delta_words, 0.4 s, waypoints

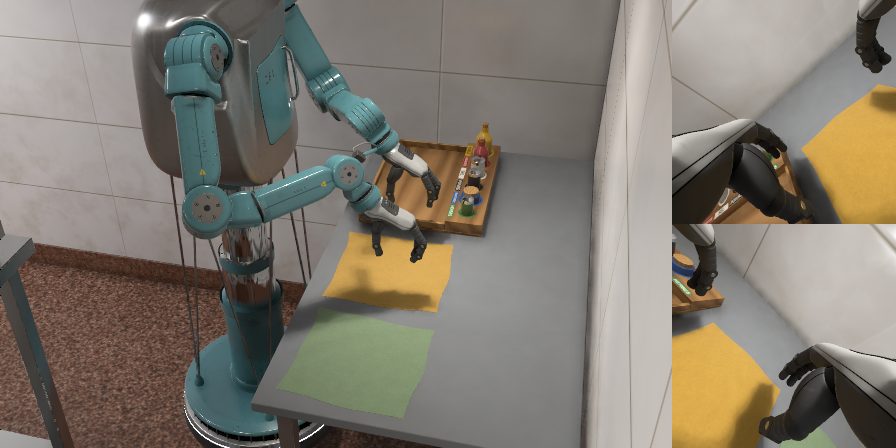R 92 1033 1392, 0 100 0, 98 0 -20, 58, tips 15 10 124, 21 83 126, 4 83 125. L 136 1033 1593, 0 100 0, -98 0 20, 73, tips 15 -3 125, 21 -91 126, 4 -91 125. Base. Camera 1147, -2 57 82, 100 3 0

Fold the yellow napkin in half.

R right 0 tipaway 0 close 1t500500500i500500500m500500500 L right 0 tipnear 1t500501500i500500500m500500500 B495502459
